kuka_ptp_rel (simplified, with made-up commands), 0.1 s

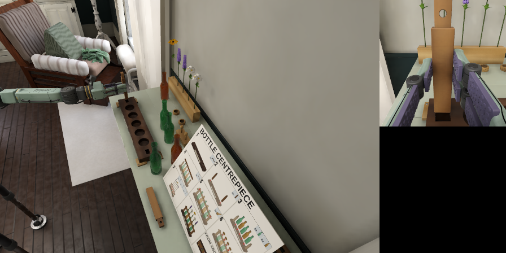R joints -89 69 97 123 10 -27 103, 826 126 132, 99 -14 0, -14 -99 0, 25. Torso joints 605. Base. Camera 594 -833 781, 42 58 -70, 85 -53 6

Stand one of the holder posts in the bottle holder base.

PTP_REL {A1 -0.13, A2 -0.74, A3 0.41, A4 -0.26, A5 0.75, A6 0.29, A7 0.08}
GRIP(15.4)
